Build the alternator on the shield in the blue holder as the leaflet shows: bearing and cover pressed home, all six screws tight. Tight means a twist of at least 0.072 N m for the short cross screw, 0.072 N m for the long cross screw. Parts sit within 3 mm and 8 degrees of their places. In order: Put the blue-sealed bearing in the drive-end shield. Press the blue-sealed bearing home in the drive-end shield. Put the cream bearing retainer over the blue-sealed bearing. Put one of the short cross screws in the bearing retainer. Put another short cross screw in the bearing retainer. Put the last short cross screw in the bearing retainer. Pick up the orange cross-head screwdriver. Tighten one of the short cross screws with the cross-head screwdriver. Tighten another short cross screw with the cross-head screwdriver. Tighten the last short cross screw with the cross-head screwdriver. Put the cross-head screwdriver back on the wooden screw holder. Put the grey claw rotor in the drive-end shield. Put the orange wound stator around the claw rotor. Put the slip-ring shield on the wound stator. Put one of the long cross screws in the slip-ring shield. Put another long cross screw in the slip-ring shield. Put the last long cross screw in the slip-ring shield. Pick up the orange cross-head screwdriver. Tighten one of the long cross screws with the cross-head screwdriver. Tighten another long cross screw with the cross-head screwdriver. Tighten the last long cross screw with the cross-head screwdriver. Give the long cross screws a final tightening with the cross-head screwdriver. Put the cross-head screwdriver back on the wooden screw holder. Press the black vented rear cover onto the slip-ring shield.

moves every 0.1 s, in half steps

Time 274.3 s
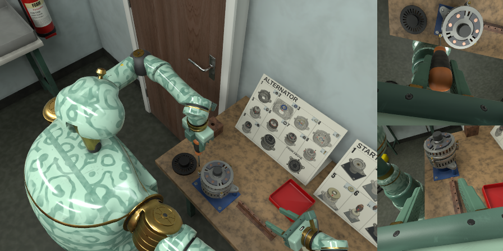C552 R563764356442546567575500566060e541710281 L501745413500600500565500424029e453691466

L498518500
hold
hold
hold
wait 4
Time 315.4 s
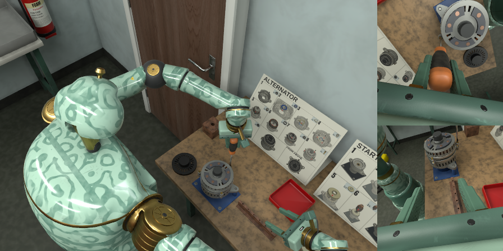C552 R563764356442546567576500566060e541710281 L533753419500600501400500496029e467683443

L502504498500616502500
L500504498500616502500
L500504498498618500500
L498504500498610500500
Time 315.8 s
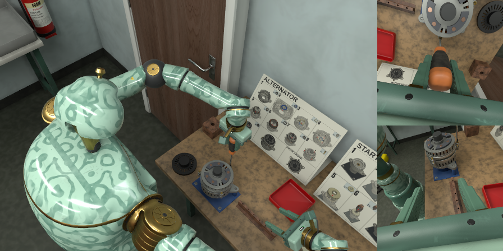C552 R563764356442546567576500566060e541710281 L533753419501600501440500580029e467682443

L500504498500570500500
L500504498
L500504498500506500500
L500504500498502500500
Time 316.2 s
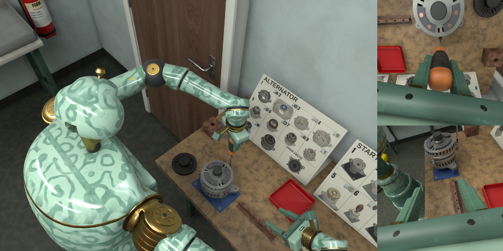C552 R563764356442546567576500566060e541710281 L533753419501600501457499590029e467682443

hold
L500502500
L500490498500498500500
L500480498500490500500
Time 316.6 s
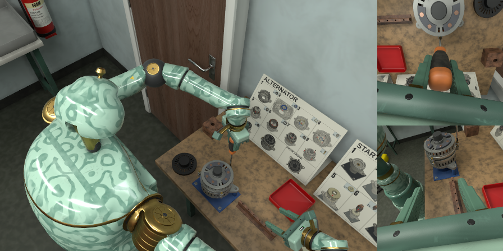C552 R563764356442546567576500566060e541710281 L533752419501600501456500590029e467682443

L498482500498468500500
L498492500498442498500
L498498500500416498500
L498500500500398498500
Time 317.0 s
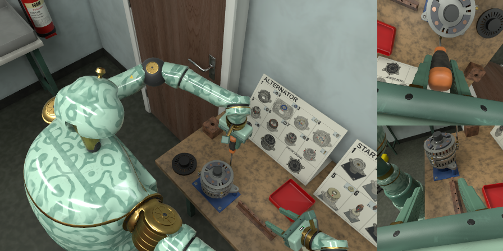C552 R563764356442546567576500566060e541710281 L533751419501600501425500566029e466681443

L498500500500390498500e502506500
L498500500498388498500
L500498500498388498500
L500498500500388498500
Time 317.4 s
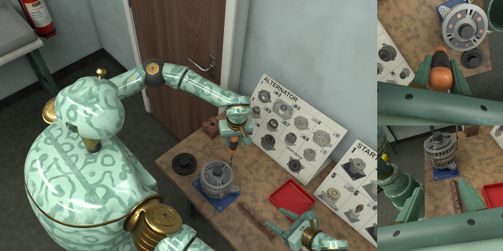C552 R563764356442546567576500566060e541710281 L533751419500600501402500478029e467682443

L498500500500388498500
L498500500500388498500
L498500500498388498500
L498500498498388498500
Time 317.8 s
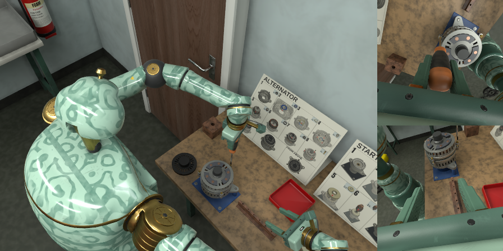C552 R563764356442546567576500566060e541710281 L533751419499600500451500413029e467683443

L498500500500388498500
L498500500500388498500
L500500500500388498500
L500500500498388498500
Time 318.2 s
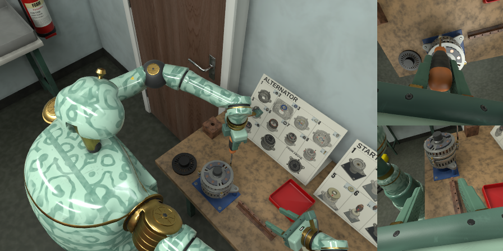C552 R563764356442546567576500566060e541710281 L533751419499600500533500405029e467683443

L498498500498388498500
L498498500498388500500
L498500498500388500500
L500500498500388498500
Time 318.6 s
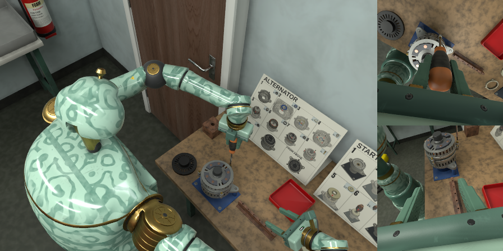C552 R563764356442546567575500566060e541710281 L533751419499600499592500461029e467684444

Re500500500 L500500500500388498500e498512508
L498500500498388498500
L498500500498388498500
L498500500498394500500
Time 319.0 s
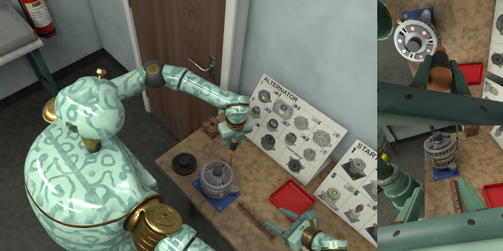C552 R563764356442546567575500566060e541710281 L533752419501600499591500543029e466686446

L500506500500434500500
L500514500
L498512500500514500500
L498506500500540500500
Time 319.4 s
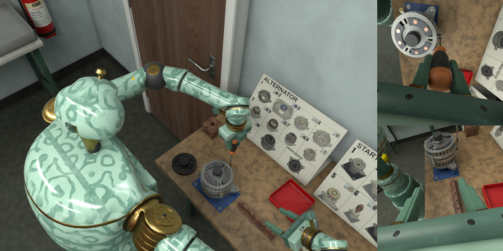C552 R563764356442546567576500566060e541710281 L533753419501600499585500552029e466687446

L498506500500572502500
L500506500500600502500
L498504500502614502500
L498504500502618502500
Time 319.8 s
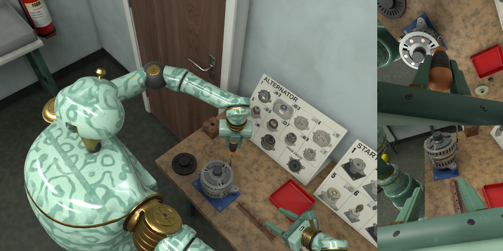C552 R563764356442546567576500566060e541710281 L533753419500600499598500482029e467687445

L498504500502618502500
L498504500502618500500
L500504502502618500500
L500504502500616502500
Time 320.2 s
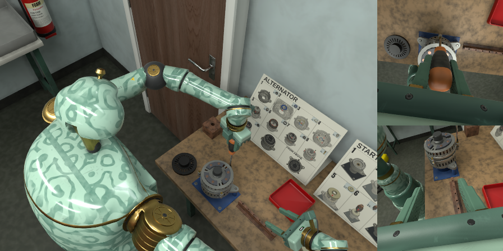C552 R563764356442546567575500566060e541710281 L533753419499600499559500419029e467685444

L500504502500616502500
L500504500502618500500
L500504500502618500500
L500504500500618500500
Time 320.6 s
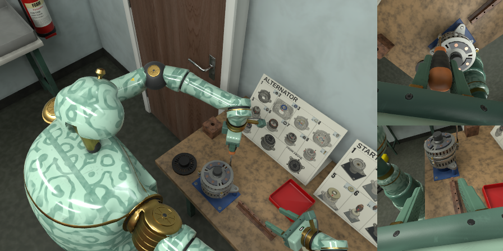C552 R563764356442546567575500566060e541710281 L533753419498600501466500406029e467684443

L502504500500618500500
L502504500500618500500
L502504500500618500500
L502504500500616500500
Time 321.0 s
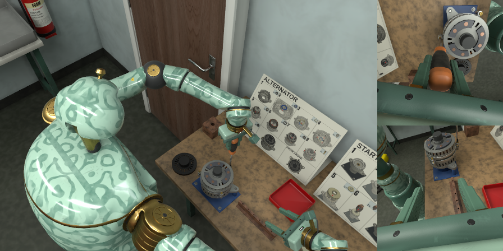C552 R563764356442546567575500566060e541710281 L533753419499600501411500455029e467683443

L502504500500616500500
L502504498500618500500
L500504498500618502500
L500504498500618502500
